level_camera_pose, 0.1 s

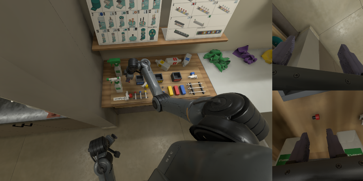R -77 744 471, -27 96 7, 6 9 -99, 38. L -173 737 -34, 0 100 0, -64 0 -77, 94. Base. Head -50 65. Camera 1675, 0 90 43, 100 0 0
R481686368473596507506509401038 L457684241500600500436500423094 B500500500 E500500

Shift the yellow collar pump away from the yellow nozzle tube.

R484678368458590511483504402071
